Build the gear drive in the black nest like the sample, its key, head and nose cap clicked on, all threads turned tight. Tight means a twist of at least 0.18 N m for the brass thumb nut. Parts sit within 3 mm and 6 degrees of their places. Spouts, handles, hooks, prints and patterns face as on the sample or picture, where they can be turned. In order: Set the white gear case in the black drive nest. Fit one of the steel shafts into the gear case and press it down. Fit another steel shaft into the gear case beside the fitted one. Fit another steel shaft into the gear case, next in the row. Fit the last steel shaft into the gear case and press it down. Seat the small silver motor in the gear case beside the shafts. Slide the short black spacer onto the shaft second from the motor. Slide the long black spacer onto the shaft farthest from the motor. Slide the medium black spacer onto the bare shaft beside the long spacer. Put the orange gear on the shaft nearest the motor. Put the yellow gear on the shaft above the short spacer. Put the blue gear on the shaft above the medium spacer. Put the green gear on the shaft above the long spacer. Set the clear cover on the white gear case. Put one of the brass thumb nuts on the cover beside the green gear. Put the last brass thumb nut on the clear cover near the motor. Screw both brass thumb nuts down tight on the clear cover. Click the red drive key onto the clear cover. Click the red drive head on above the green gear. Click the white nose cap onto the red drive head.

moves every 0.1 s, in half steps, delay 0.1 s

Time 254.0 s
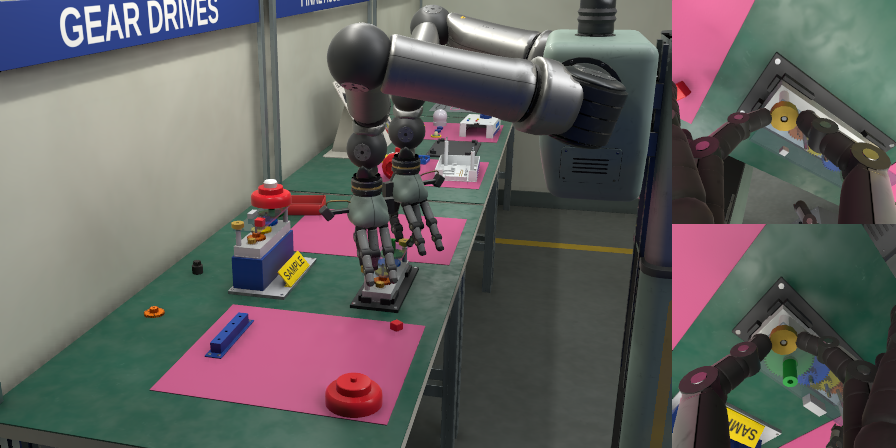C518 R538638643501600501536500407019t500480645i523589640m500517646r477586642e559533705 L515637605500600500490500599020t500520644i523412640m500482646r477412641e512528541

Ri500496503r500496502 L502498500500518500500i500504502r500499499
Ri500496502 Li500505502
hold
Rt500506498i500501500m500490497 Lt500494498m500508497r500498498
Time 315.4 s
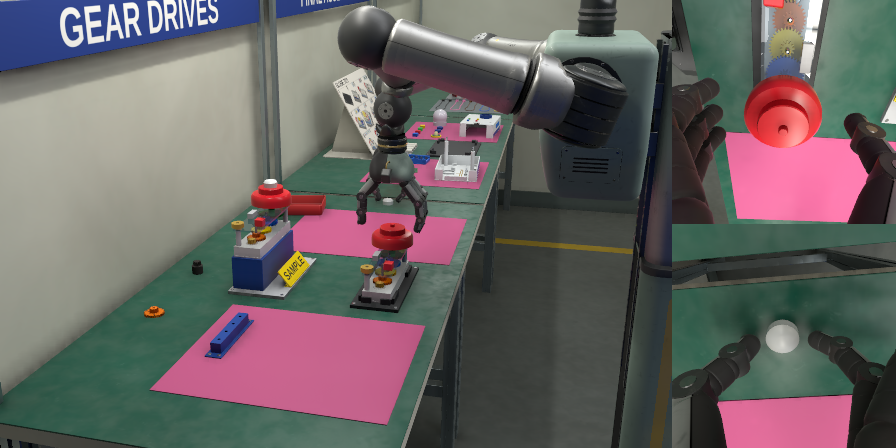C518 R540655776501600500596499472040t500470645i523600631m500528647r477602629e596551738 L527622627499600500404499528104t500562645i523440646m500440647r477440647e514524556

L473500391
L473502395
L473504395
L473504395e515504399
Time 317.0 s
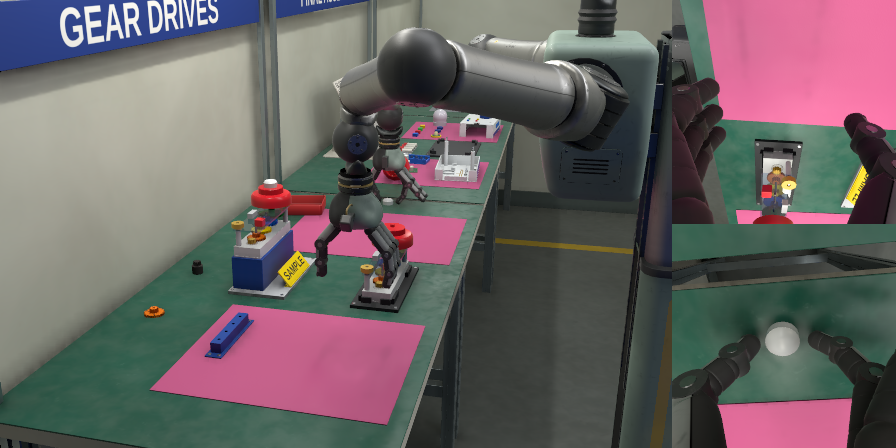C518 R540655776501600500596499472040t500470645i523600631m500528647r477602629e596551738 L509624562500600500404500528104t500562645i523440646m500440647r477440647e527528495

hold
R502496498
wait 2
Rt500502500i500502498m500498500
Rt500506500m500494500
hold
Rt500506500m500494500
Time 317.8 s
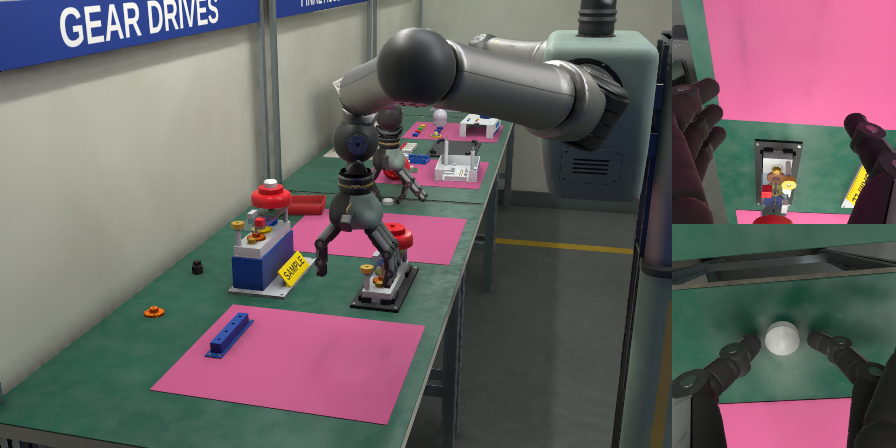C518 R540655776501600500596499472034t500473645i523600632m500525647r477602629e596551738 L509624562500600500404500528104t500562645i523440646m500440647r477440647e527528496

Rt500506500i500503497m500494500
Rt500506500m500494500
Rt500501499m500498499
Rt500504498i500502498m500493497r500499501
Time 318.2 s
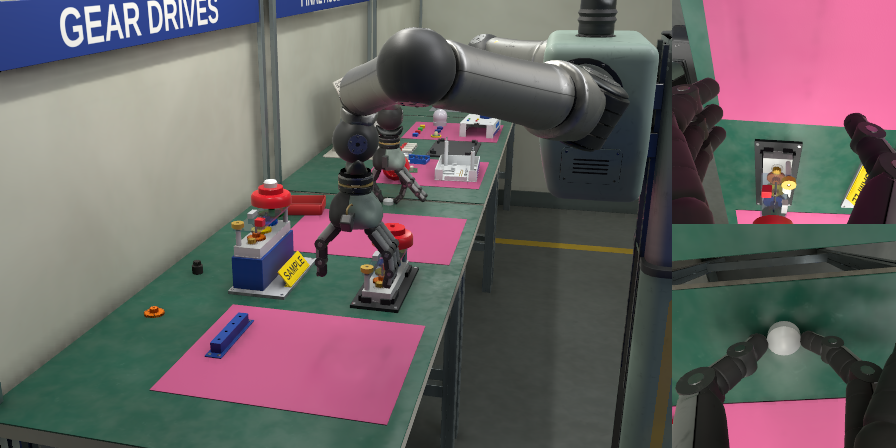C518 R540655776501600500596499472026t500478646i523599632m500521647r477602629e596551738 L509624562500600500404500528104t500562645i523440646m500440647r477440647e527528496

R502496498t500506498i500498501m500489496r500495504
R502490498t500507498i500495504r500492506
R502482494i500494504
R501468482i500496503r500494505
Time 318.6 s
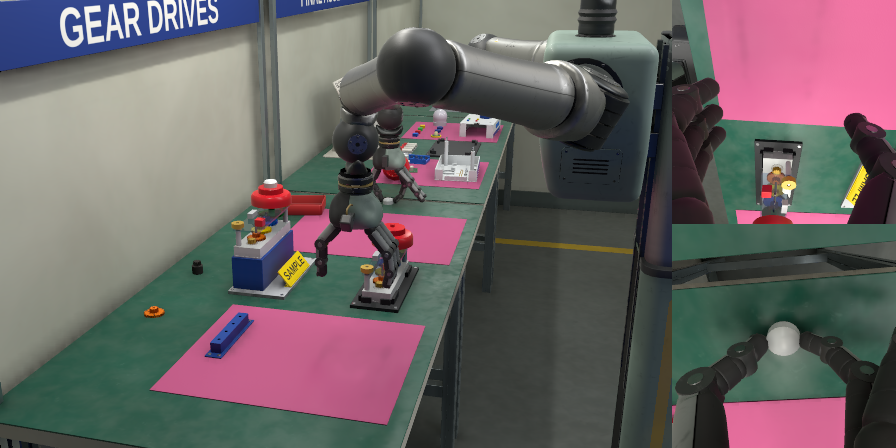C518 R540654775501600500596499472024t500478645i523593637m500520646r477596634e597550738 L509624562500600500404500528104t500562645i523440646m500440647r477440647e527528496

R500458464i500498501r500493504
R501458432r500493504
R499464406i500501500r500493504
R497468394r500493504
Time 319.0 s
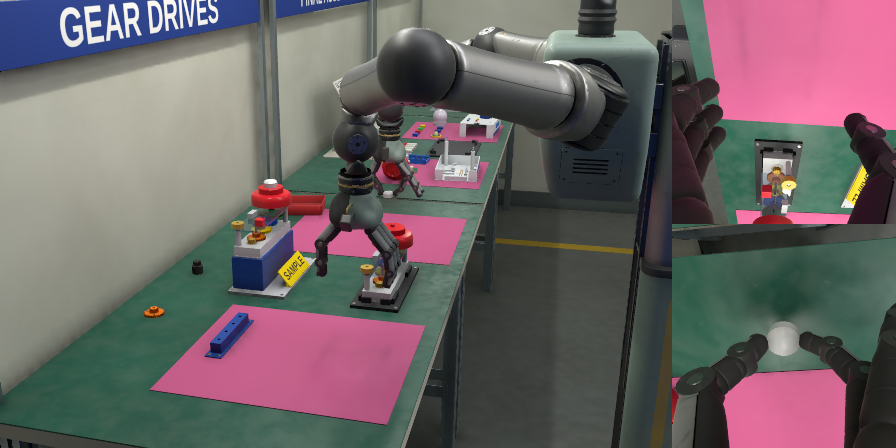C518 R540646764500600500596500472024t500478645i523586642m500520646r477588639e604545740 L509624562500600500404500528104t500562645i523440646m500440647r477440647e527528496

R495472394
R497474392i500500499r500493504e502488500
R497474390i500497502r500494503e492484496
R497472392i500495503
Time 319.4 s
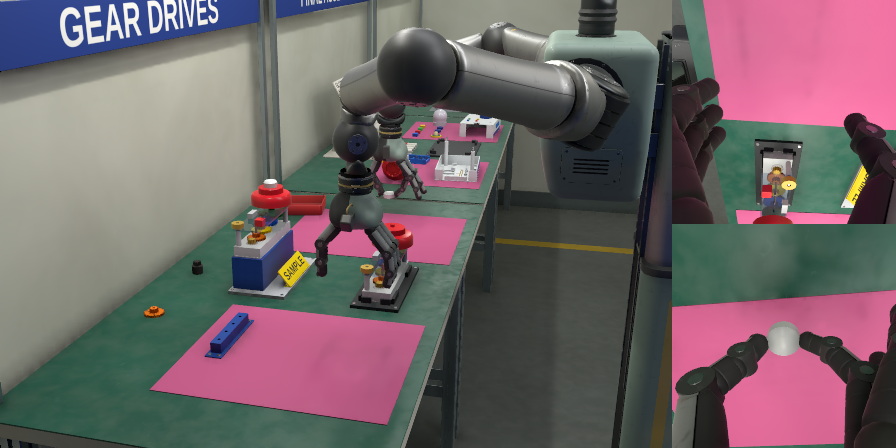C518 R538640741500600501596500472024t500478645i523588640m500520646r477581644e606543741 L509624562500600500404500528104t500562645i523440646m500440647r477440647e527528496

R497472392i500495503
R497474390i500498501e465474486
R497474390e459468482
R497474394i500499500e457474480
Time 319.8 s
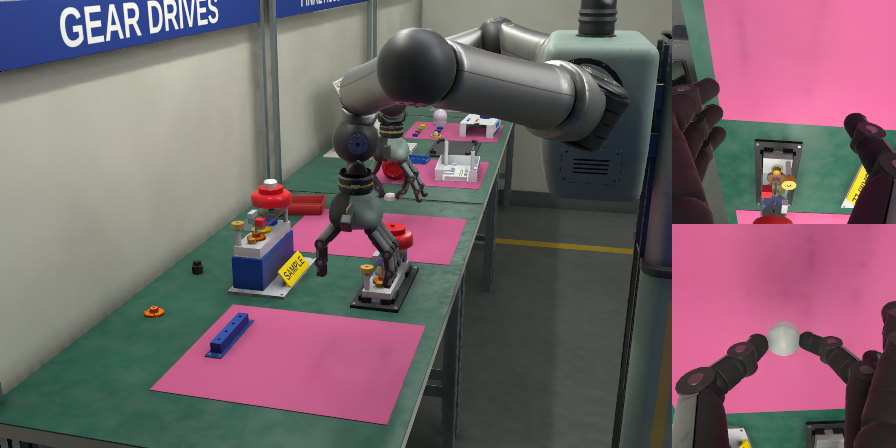C518 R536635717500600501596500472024t500478645i523583643m500520646r477578645e600538738 L509624562500600500404500528104t500562645i523440646m500440647r477440647e527528496

R497476392e449466473
R497474392e444462467
R497474392t500507498i500497501
R499474392e438468455
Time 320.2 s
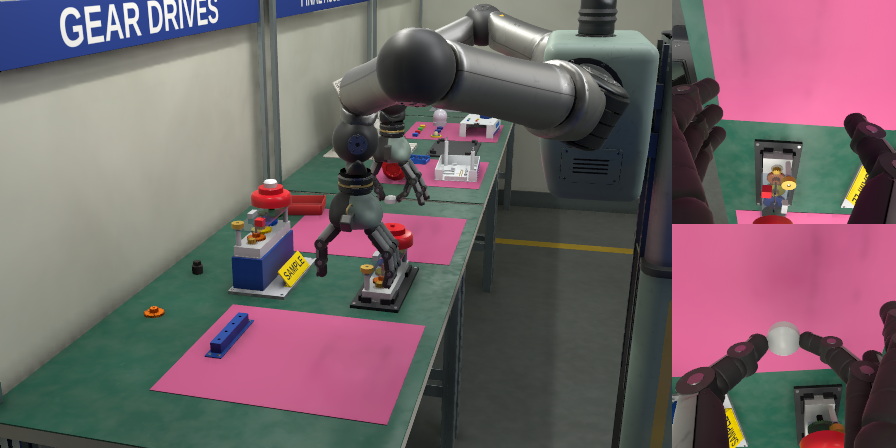C518 R535629693500600501596500472024t500478645i523582643m500520646r477578645e589531732 L509624562500600500404500528104t500562645i523440646m500440647r477440647e527528496

R499474394i500496502e437460447
R497474392e437468445
R497474392e437478441
R497474394
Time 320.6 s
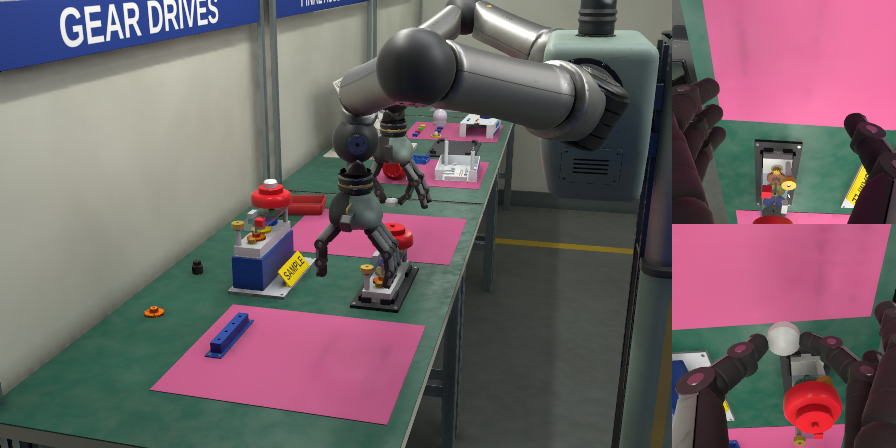C518 R533624669500600500596500472024t500478645i523578645m500520646r477578645e575523720 L509624562500600500404500528104t500562645i523440646m500440647r477440647e527528496

R497476394
R499478396
R499482406
R498500428e461498444
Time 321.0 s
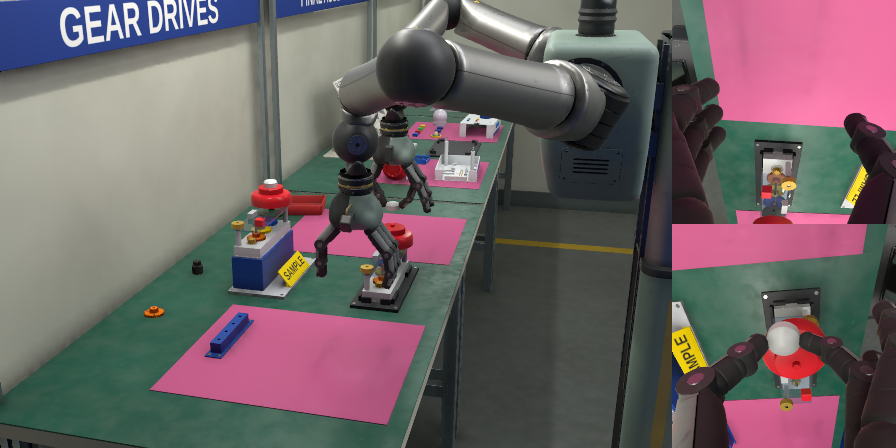C518 R532619646500600501596500472024t500478645i523578645m500520646r477578645e563521705 L509624562500600500404500528104t500562645i523440646m500440647r477440647e527528496

R498516452
R501514480
R502504496
hold
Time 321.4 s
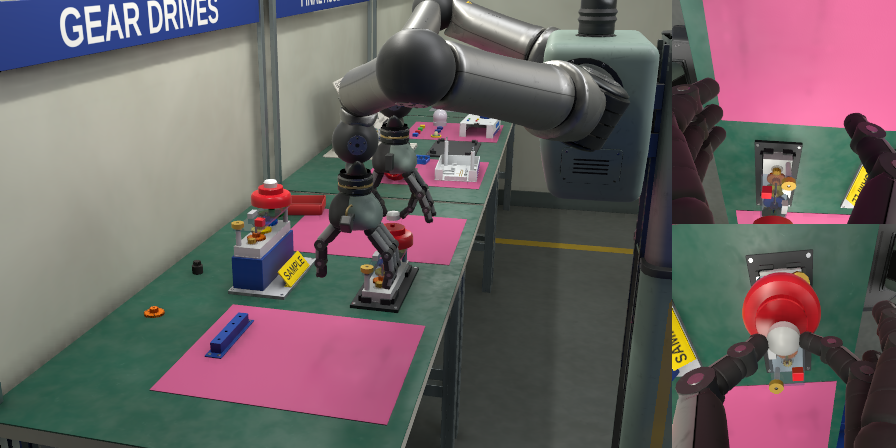C518 R531621637500600500596500472024t500478645i523578645m500520646r477578645e559521699 L509624562500600500404500528104t500562645i523440646m500440647r477440647e527528496

hold
hold
hold
R502500504
hold
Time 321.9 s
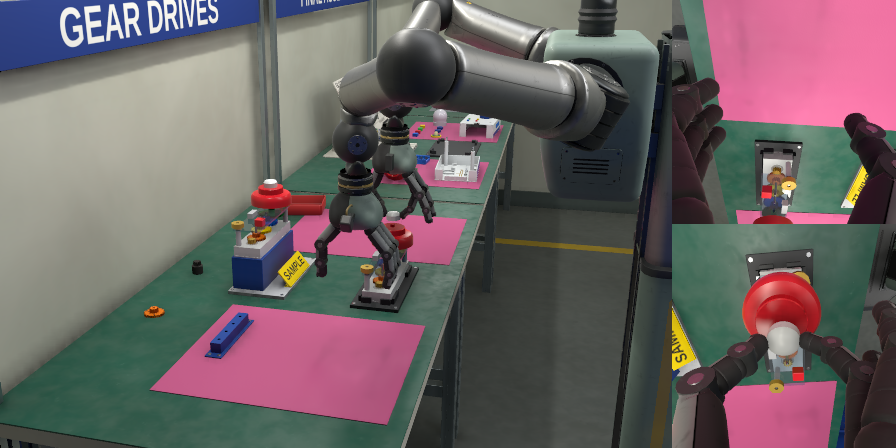C518 R531621637500600500596500472024t500478645i523578645m500520646r477578645e559522700 L509624562500600500404500528104t500562645i523440646m500440647r477440647e527528496

R504500504
hold
hold
hold
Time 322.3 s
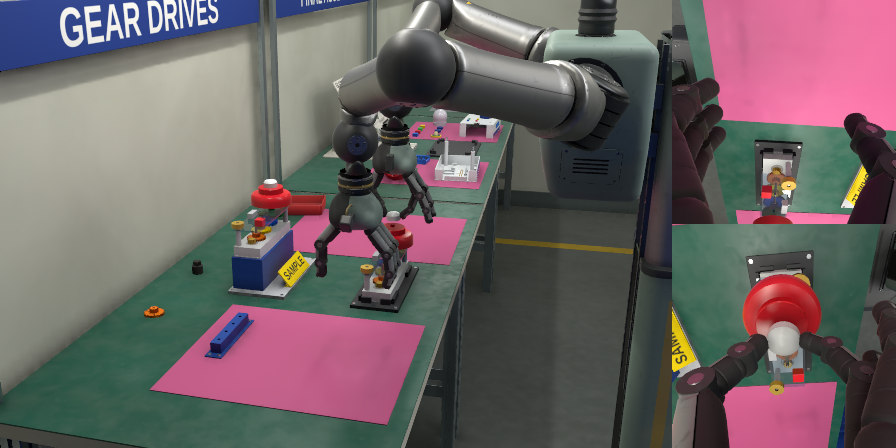C518 R531621638500600500596500472024t500478645i523578645m500520646r477578645e559522700 L509624562500600500404500528104t500562645i523440646m500440647r477440647e527528496

R502504502500500504500
R500510502500502508500
R502512502
R502510502500500502500
